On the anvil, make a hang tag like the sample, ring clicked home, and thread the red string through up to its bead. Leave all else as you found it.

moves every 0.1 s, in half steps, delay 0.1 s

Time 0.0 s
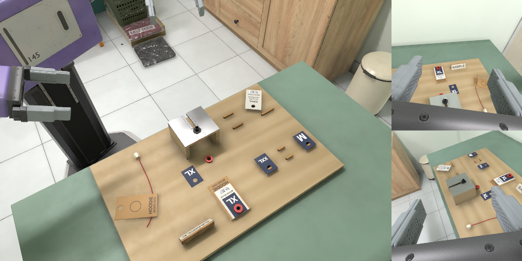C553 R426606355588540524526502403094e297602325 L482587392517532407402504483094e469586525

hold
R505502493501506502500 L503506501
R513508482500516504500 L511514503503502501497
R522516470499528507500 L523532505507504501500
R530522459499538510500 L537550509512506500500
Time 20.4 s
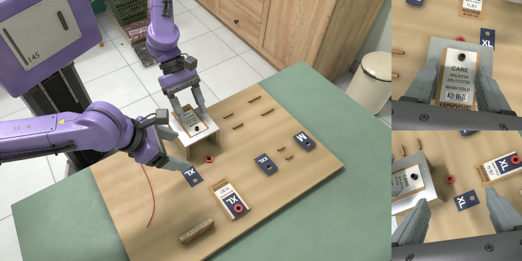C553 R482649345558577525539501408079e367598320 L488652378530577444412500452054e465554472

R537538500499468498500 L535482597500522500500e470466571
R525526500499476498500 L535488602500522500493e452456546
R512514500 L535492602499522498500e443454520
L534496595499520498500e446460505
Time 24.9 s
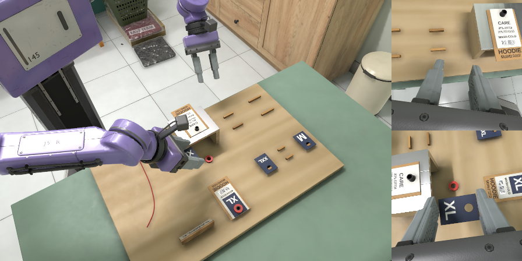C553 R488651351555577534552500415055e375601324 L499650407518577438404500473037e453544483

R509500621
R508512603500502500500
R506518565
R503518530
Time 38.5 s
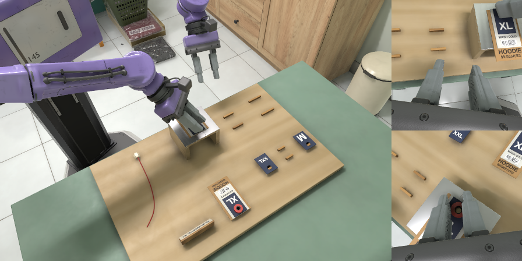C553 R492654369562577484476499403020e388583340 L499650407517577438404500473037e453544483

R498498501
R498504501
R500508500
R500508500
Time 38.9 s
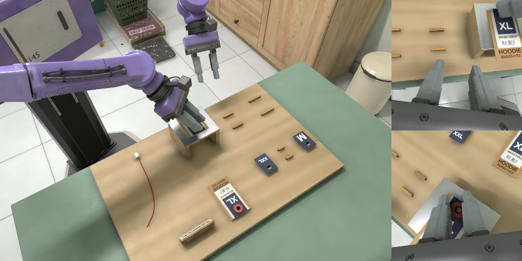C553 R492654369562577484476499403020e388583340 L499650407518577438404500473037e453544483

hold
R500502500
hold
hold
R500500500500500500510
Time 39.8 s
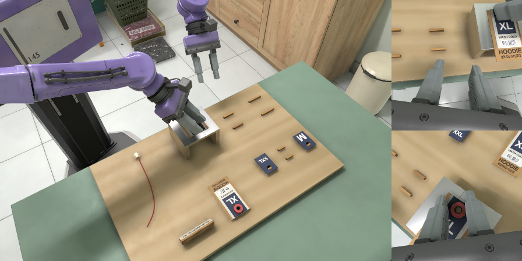C553 R492655369562577484476499403027e388583340 L499650407518577438404500473037e453544483

R498488501
R497486499
R499488498
hold
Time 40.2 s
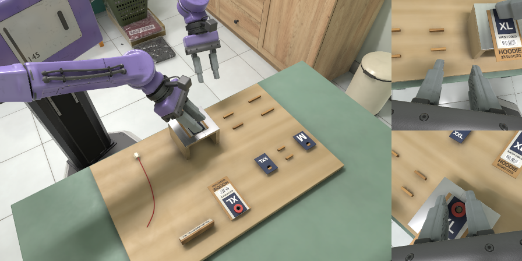C553 R492653369562577484476499403027e388582340 L499650407518577438404500473037e453544483

hold
hold
R500500500500500500486
hold
hold
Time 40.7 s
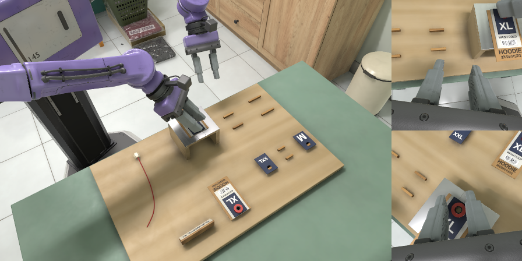C553 R492653369562577484476499403013e388582340 L499650407517577438404500473037e453544483

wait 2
R500504500
R500506500
R500508500
R500506500
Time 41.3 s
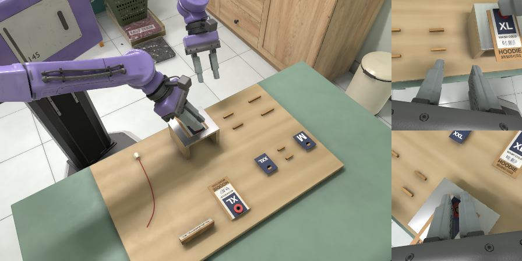C553 R492653369562577484476499403013e388583340 L499650407518577438404500473037e453544483

hold
R498504501
hold
hold
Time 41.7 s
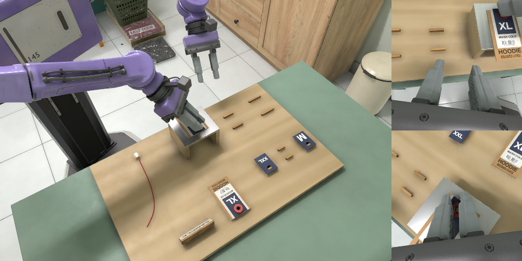C553 R492653369562577484476499403013e388583340 L499650407518577438404500473037e453544483

R500504500
R500508500
R500514500
R500520500
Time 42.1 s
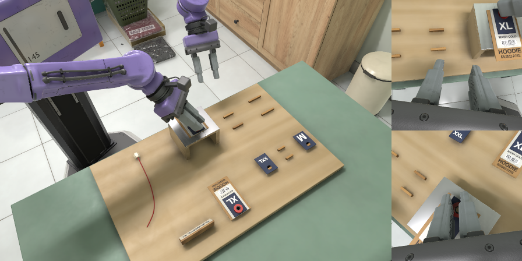C553 R492654369562576484476499403013e388583340 L499650407518577438404500473037e453544483

R500524500
R500526500501500502500
hold
hold
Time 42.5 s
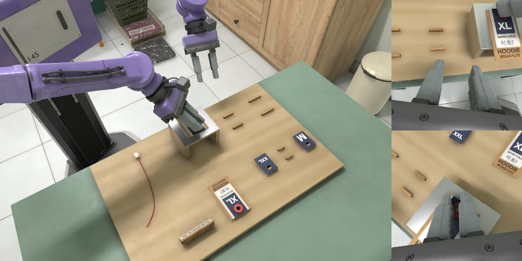C553 R492654369564575484476499403013e388583340 L498650408518577438404500473037e453544483

hold
R500514500
R500504500 L501502497
R500492500 L489498483497498499500
R499480498 L469492469496496497500
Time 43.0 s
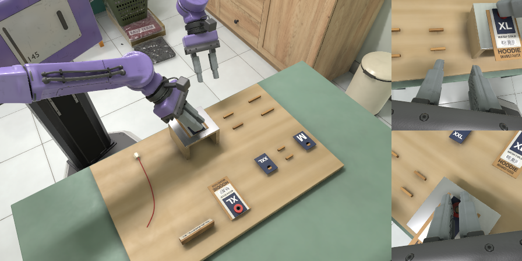C553 R492654369563576484476499403013e388583340 L498650407518577438404500473037e453545484

R497474486500492500500 L441490446495492498500
R490474469500484500500 L419490430494490497500e584582586
R483480443500474500500 L409494420491488496500e598600563
R477482421501464502500 L413494415488488495500
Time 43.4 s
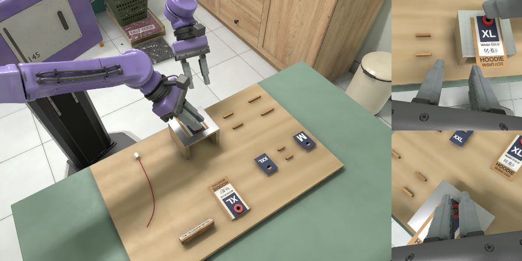C553 R491650366563577487481499402013e383582336 L487649397521575437405501469037e465556495

R474488407503458501500 L414504413488486495500
R470492400502456499500 L408512411488488495500
R469496401502456499500 L405518410488488495500
R470502403500456500500 L405522413486488496500
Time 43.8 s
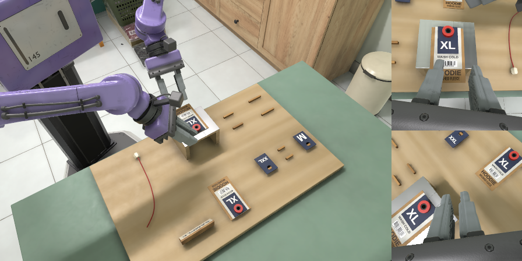C553 R486648349564577504506500400013e371587324 L472650382529570434408502461037e474564482

R471506404500456500500 L406524415486488496500
R470510403500456500500 L407526417488488495500e473518351
R470510403499456498500 L410534419488488495500e458522352
R468510408499458498500 L418542429488488495500e451530365
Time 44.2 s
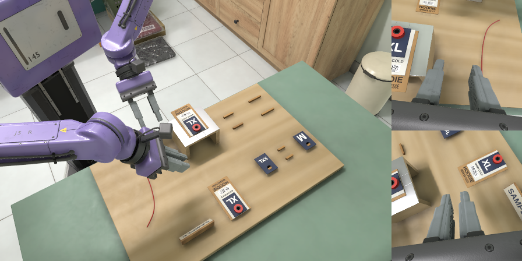C553 R481649332560577521532501405013e364597319 L455654367536564432412501453037e471568456

R474506428499466498500 L445548453491492496500e463536399
R482504451500476500500 L471544477492494498500e479532436
R494502476500486500500 L493530495
L499516503
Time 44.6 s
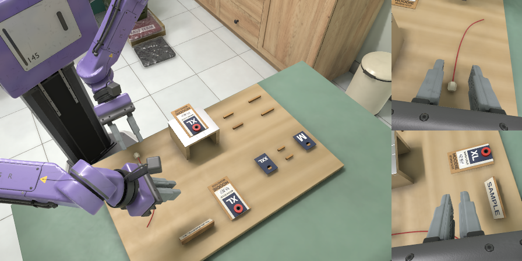C553 R476650319556576533550501413013e364601319 L446662358542559431414500449037e466573442

R500500500
hold
hold
L500514500502500499495
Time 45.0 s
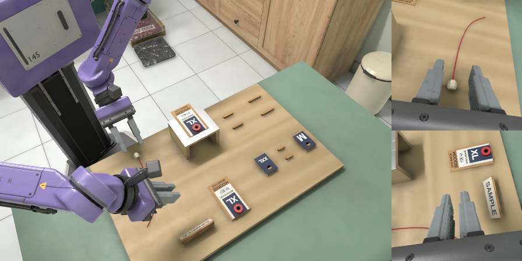C553 R476650319555576533551500414013e364601319 L446663359542558430414500448037e466574441

L500528500500502500489
L500546500
L500554500500502500500
L501546502
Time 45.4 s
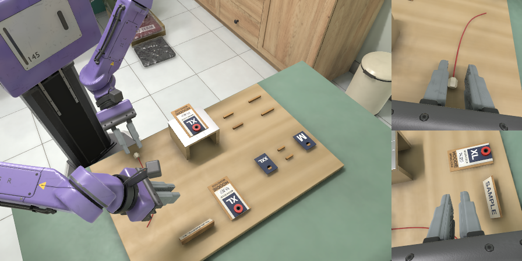C553 R476650319555576533551500414013e364601319 L446668358541559430414500449026e466578439

L501528502
hold
hold
L500500500
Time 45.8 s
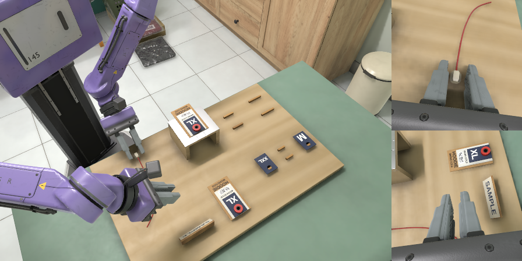C553 R476650319555576533551500414013e364601319 L446673359541559430414500449026e466581437

L500500500500502500482
hold
hold
hold
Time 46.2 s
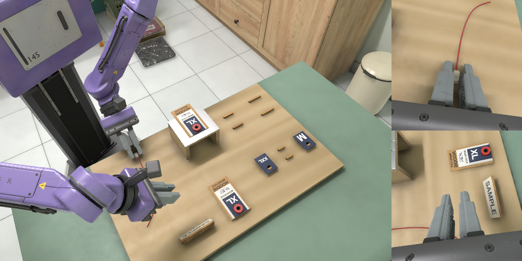C553 R476650319555576533551500414013e364601319 L446673359540559430413500450015e466581437

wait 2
L501492497501500502500
L502482495504500503500
L502470492504500503500
L501462490506500503500
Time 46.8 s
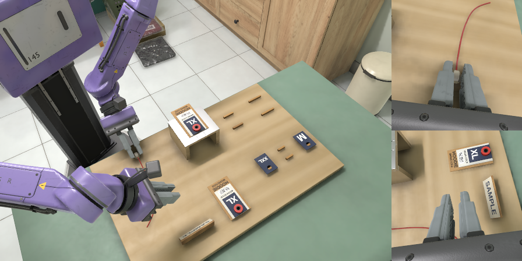C553 R476650319555576533551500414013e364601319 L446671358540560431413500450015e467579439

L503444485507500505500
L503428480510500506500
L505416477510500506500e489448531
L505412477513500507500
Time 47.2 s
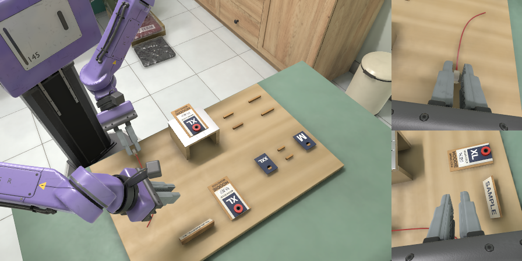C553 R476650319555576533551500414013e364601319 L447661355538564434413500450015e466572444

L507408476513500507500
L505406477514500508500
L505410477514500508500
L505416479512500509500
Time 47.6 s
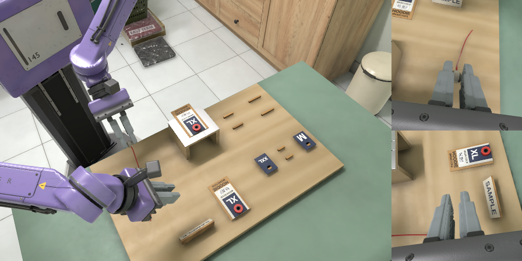C553 R476650319555576533551500414013e364601319 L448645351535571439413500450015e464564449

L506424481511500508500
L507430485510500506500
L510434490512500505500
L513436495510500506500
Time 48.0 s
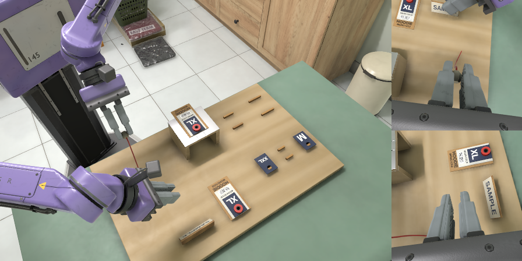C553 R476650319555576533551500414013e364601319 L449631348532577444413500450015e463561451

L517436502511500508500
L524434507514500508500
L535432515516500509500
L546434521516500509500
